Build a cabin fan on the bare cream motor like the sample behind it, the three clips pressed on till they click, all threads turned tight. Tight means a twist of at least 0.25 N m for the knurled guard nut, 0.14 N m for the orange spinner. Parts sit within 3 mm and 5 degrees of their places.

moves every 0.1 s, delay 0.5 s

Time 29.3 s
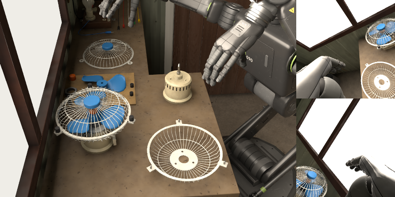C540 R476635508467583454438445444096t515488623i521606624m504606625r487607622l472604602e515649611 L549630428500600500588500548096t515512623i521394624m504394625r487393622l472396602e615636406

R509516528510507490500
R509512524509507492500
R509510520508506493500
R508508517507505494500
R506505513505503496500
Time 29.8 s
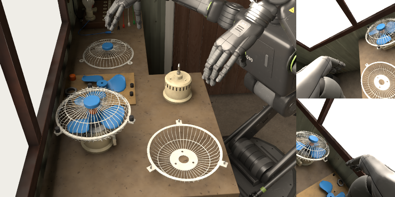C540 R480651527485597481417477450096t515488623i521606624m504606625r487607622l472604602e517650616 L549630428500600500588500548096t515512623i521394624m504394625r487393622l472396602e615636406

R505503508503502497500
R503501504
R502500501501500499500
hold
hold
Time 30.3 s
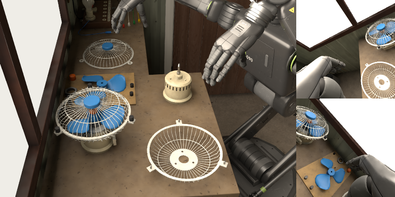C540 R484658539497600497409496458096t515488623i521606624m504606625r487607622l472604602e519650619 L549630428500600500588500548096t515512623i521394624m504394625r487393622l472396602e615636406

hold
hold
hold
R502497500
hold
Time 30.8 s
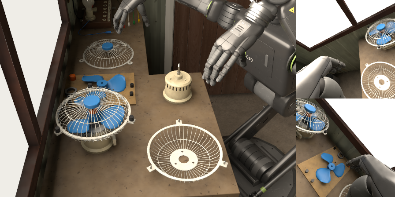C540 R485659542501600500409500459096t515488623i521606624m504606625r487607622l472604602e519650619 L549630428500600500588500548096t515512623i521394624m504394625r487393622l472396602e615636406

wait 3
Rr500497501
Ri501500500m501500500r500476499l501488505
Ri502500500m502500500r501442481l505457504
Rr502440455l507437481
Ri502500500r502461451l505449456
Rr501488467l503477458
Rr501499488
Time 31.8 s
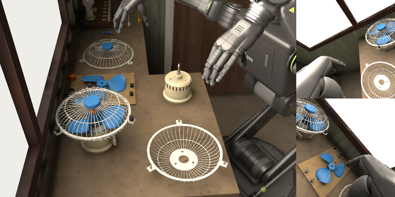C540 R485659542501600500409500459096t515488623i521606624m504606625r487606622l472604602e519650619 L549630428500600500588500548096t515512623i521394624m504394625r487393622l472396602e615636406

Rr501500497l500502493
R499500501t500503501i500493501m500496500r500501495l500501495 L501501498500502501500t500497501i500503501m500504500r500504500l500503502
R490505504t500509501i500488501m500490500 L501508491499509502500t500491501i500509501m500509500r500510500l500507504e514509492
R479513506t500511501i500486501m500488500 L500518482497517504500t500488501i500511501m500512500r500512500l500509504
R469522507500500501500t500512500i500488500m500488500r500500499 L500529475496526507500t500488500i500512500m500512500r500512500l501509504
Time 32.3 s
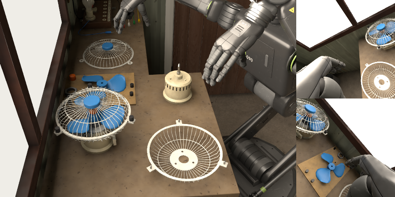C540 R485659542500600500409500459096t515488623i524605624m506606625r489540573l478537569e519650619 L549630428500600500588500548096t515512623i521394624m504394625r487393622l472396602e615636406

R463528508t500511500i500489500m500488500 L500538473496531509500t500489500i500511500m500512500r500512500l501508503
R461532510t500512500i500489500m500488500 L500543472496533510500t500488500i500511500m500512500r500512500l500509502
R466529509t500514500i500489500m500488500 L500543474497533511500t500486500i500511500m500512500r500512500l500512501
R474523508t500512500i500488500m500488500 L501544477499534511500t500488500i500511500m500512500r500512500l500514501
R483514505t500511500i500488500m501488500 L501545478500534511500t500499500i500501500m500501500r500505500l500506500
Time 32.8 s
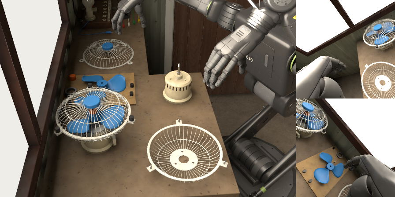C540 R481661543501600500409501459085t515496624i524594626m506597625r490540566l478539560e519652620 L549633424497600498593503538086t515504625i521403626m504402625r488402622l472402606e620640403

R492506503t500510500i500488500m501488500 L501547479501534511500t501483497i500509499m500505499r500505500l500504500
R498501501t500509500i500494500m500489500 L500548481502534511500t500499500i500504500m500503500l500502500
Rt500509500i500496500m500495500 L500549484504533510500t500497500i500505500m500505500r500503500e499525502
Rt500503500m500496500 L499550487505534510500t500491499i500506499m500503500e487526503
Rt500504500 L499551490506534509500t500501500i500501500m500501500e474525504
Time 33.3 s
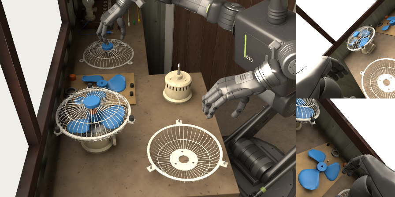C540 R464676547500600500409500459048t515514624i524576626m506579625r490540566l478539560e519658622 L547654412479598499596520482050t515485624i521420626m504421625r488421622l473419609e638662396

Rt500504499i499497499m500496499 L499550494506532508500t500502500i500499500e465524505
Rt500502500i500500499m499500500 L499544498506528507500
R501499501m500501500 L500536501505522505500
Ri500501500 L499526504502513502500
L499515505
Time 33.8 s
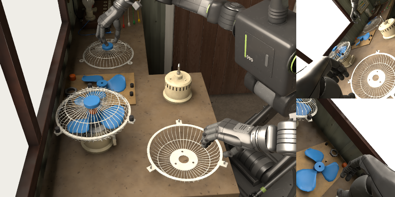C540 R462678548500600500409500459023t515527624i524565626m506566625r490540566l478539560e520659622 L546678403467592521566538435036t515478624i521428625m504426625r488426622l472424609e641676397

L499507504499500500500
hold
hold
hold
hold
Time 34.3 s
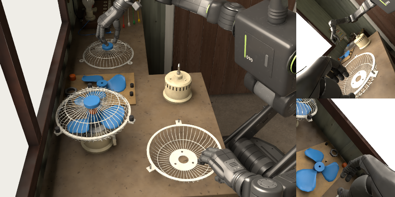C540 R461678547500600500409500459020t515529624i524564625m506564625r490540566l478539560e520659622 L546699403472586543530551419038t515479624i521427625m504426625r488426622l472424609e627686400

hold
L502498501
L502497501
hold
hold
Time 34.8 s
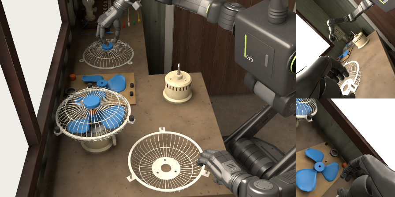C540 R462678548500600500409500459020t515529624i523564625m507565625r490540566l478539560e520659622 L545701404472586543530550419038t515479624i521427625m504426625r488426622l472424609e627687400

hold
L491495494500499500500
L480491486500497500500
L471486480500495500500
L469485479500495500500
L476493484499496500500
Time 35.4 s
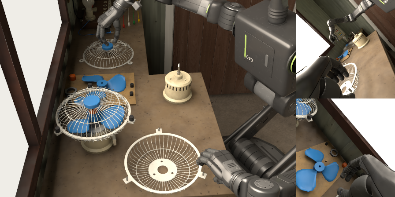C540 R462678548500600500409500459020t515529624i523564625m507565625r490540566l478539560e520659622 L545701404472586542530550419038t515479624i521427625m504426625r488426622l472424609e627687400

L484504491499497500500
L492512498
L496512502
L498509503
L500503502
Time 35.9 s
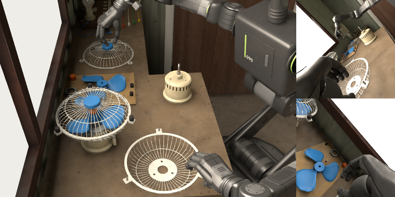C540 R461678547500600500409500459020t515529624i523564625m507565625r490540566l478539560e520659622 L535696396470586541534550421038t515480624i521427625m504426625r488426622l472424609e613681402

hold
hold
hold
L499507503
L497516506
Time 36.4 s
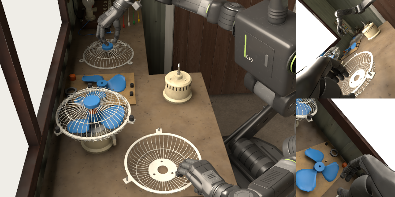C540 R462678548500600500409500459020t515529624i523564625m507565625r490540566l478539560e520659622 L530701395469586540537550421038t515480624i521427625m504426625r488426622l472424609e607680404

L496522508
L496521508500499501500e503511501
L496519508e502509501
L497517507e500508502
L498510505e498505502
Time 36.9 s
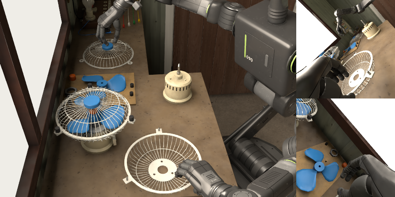C540 R462678548500600500409500459020t515529624i523564625m507565625r490540566l478539560e520659622 L530703395469586540537550421038t515480624i521427625m504426625r488426622l472424609e607681404

Le498502501
hold
hold
hold
Lt500496500i500505500m500505500r500505500l500505500
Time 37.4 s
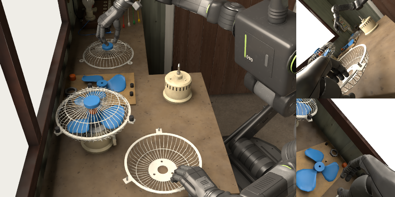C540 R462678548500600500409500459020t515529624i523564625m507565625r490540566l478539560e520659622 L527713399468586540537550422038t515480624i521427625m504426625r488426622l472424609e608686405

hold
Lm500505500r500505500
Lt500497500i500505500m500505500r500505500l500505500
Lt500497500m500505500r500505500l500505500
Li500505500m500505500r500505500l500505500
Lt500497500i500505500m500505500r500505500l500505500
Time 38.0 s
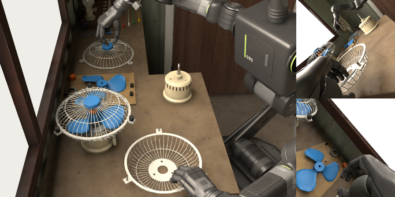C540 R461678548500600500409500459020t515529624i523564625m507565625r490540566l478539560e520659622 L527713399468586540537550422034t515478624i521429625m504429625r488429622l472426609e608687406

Lt500497500i500505500m500505500r500505500l500505500
Lt499497500i500505500m500505500r500505500l500505500
Lt499496500i500505500m500505500r500505500l500506500
Lt500496500i500505500m500505500r500505500l500506500
Lt500496500i500505500m500505500r500505500l500506500
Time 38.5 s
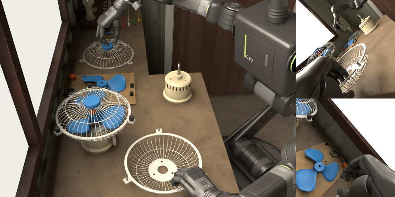C540 R461678548500600500409500459020t515529624i523564625m507565625r490540566l478539560e520659622 L527713399468586540537550422023t515473624i521436625m504436625r488436622l472434609e608687406

Lt500496500i500505500m500505500r500505500l500506500
Lt500496500i500506500m500505500r500504500
Lt500496501i500500499l501501500
Lt500496500i500499499
L502495500t501494498i500506498m500502499r500504500l501501499
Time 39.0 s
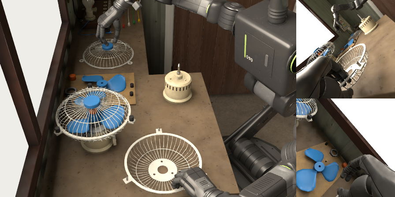C540 R461678548500600500409500459020t515529624i523564625m507565625r490540566l478539560e520659622 L527713399468586540537550422010t515468624i521444626m504444625r488444622l472442609e608687406

L502487500t502479491i499515495m500506496r500505500
L502483506500501500500t504466482i498523491m501511494l500502499
L502486517500502500500t505462479i497523489m501511494r501506497
L504490532500504500500t505462479i497524488m501511494r501507496
L505489544501506500500
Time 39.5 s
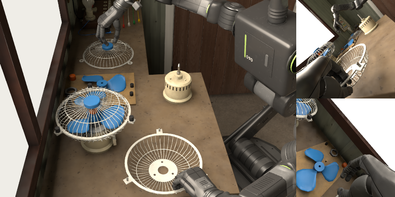C540 R461678548500600500409500459020t515529624i523564625m507565625r490540566l478539560e520659622 L527713399468586540537550422002t515464625i521446625m504449626r488449622l473446610e608687406

L506486552501507500500i497524488r501505498e517509497
L506481553501507501500
L506477551501507501500
L505474547501507501500
L505474542501506500500
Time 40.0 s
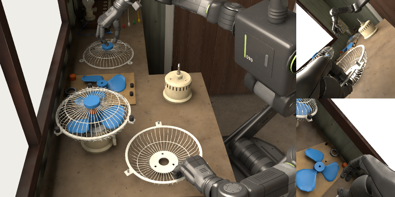C540 R461678548500600500409500459020t515529624i523564625m507565625r490540566l478539560e520659622 L528708407470586540534549420000t516462624i521449626m504451625r487453621l473448609e612688404

L505474537501506500500
L504474533501505501500
L504473532501505501500t504462478i497525487m502509495e491492500
L504470535501506501500e488489501
L504467538501506500500
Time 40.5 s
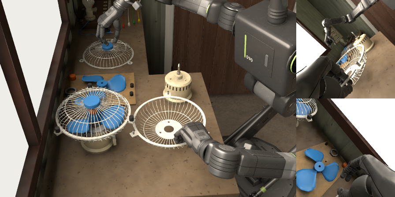C540 R461678548500600500409500459020t515529624i523564625m507565625r490540566l478539560e520659622 L531698432475586544524549416000t516462624i522449626m503452624r487454622l473448608e617691403

L505464542501507500500
L505464544501507500500t503463479
L505468546501505501500
L506472548
L507480550e485491506
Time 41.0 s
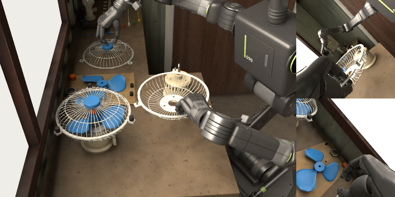C540 R461678548500600500409500459020t515529624i523564625m507565625r490540566l478539560e519659622 L532685450479586546516550415000t516462624i521449626m505451625r487454622l473448608e613687403

L507489551e486493506
L506499543500500500500
L504506528
L503506513
L502504504
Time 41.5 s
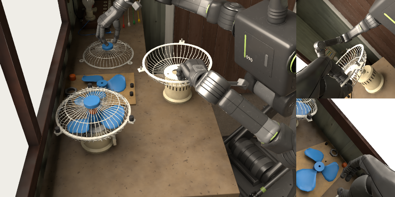C540 R461678548500600500409500459020t515529624i523564625m507565625r490540566l478539560e520659622 L535670473483586548509550414000t516462624i521449626m505451625r487454622l473448608e603682406

L502500500
hold
L501498500501500501500
L502499500t502463479m500508495r502505497
L507505502500499502500
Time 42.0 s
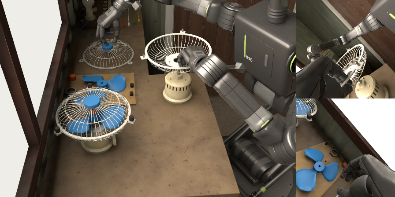C540 R461678548500600500409500459020t515529624i523564625m507565625r490540566l478539560e519659622 L536670489483586547509549413000t516462624i521449626m505451625r487454622l473448608e599681409

L511511504500498504500
L510519503500498504500
L505524501500499502500
L502527500i497526486m500508496
L500524499
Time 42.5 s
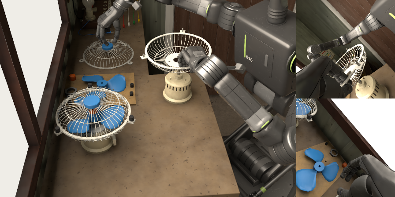C540 R461678548500600500409500459020t515529624i523564625m507565625r490540566l478539560e520659622 L537671489482586548509550414000t516462624i521449626m505451625r487454622l473448608e599681409

L501519499
L502513499
L502509499e504503499
L501506500
L501505500
